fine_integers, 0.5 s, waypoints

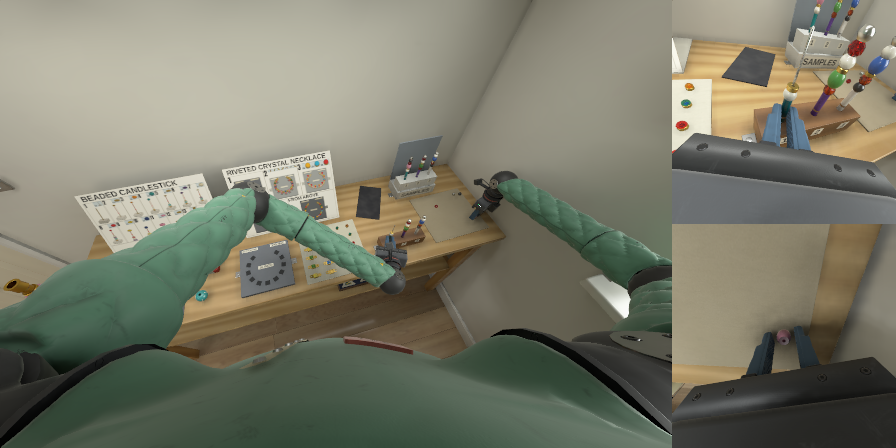R 717 -665 21, 0 0 -100, 52 -85 0, 29. L 576 -239 70, 92 -20 -33, -21 -98 0, 10. Base. Camera 135 -11 847, 56 -2 -83, -4 -100 0
71683,-66458,2098,-30206,-8547,-56,2916,57607,-23896,7021,24515,-2602,17450,950,0,0,0

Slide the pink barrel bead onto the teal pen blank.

71704,-66399,1645,-30242,-8558,-47,1416,57621,-23855,6882,24484,-2543,17424,0,-11,59,2
